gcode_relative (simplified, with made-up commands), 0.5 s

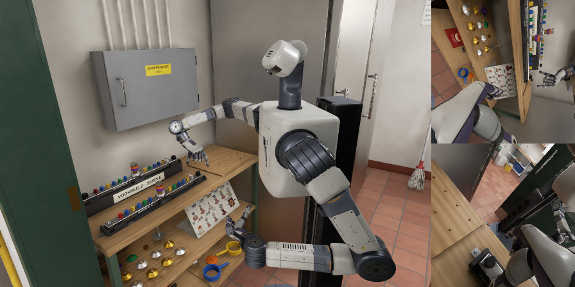R 375 -450 100, 0 0 -100, -91 42 0, 72, tips 15 -12 123, 15 105 123, 6 44 74, -10 40 66, -21 39 60. L 215 -46 53, -29 -92 26, -64 38 66, 96, tips 15 12 123, 21 -106 124, 4 -106 125, -13 -107 122, -28 -104 102. Base. Camera 330 808 662, -4 -94 -34, -100 6 -4

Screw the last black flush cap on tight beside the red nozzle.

T1 G91 G1 X-33.6 Y-42.4 Z1.1 A0.1 B-0.1 C11.6 S44.7
T1 M100 (thumb) 0.3 18.1 1.2
T1 M100 (index) 0.1 -22.4 2.2
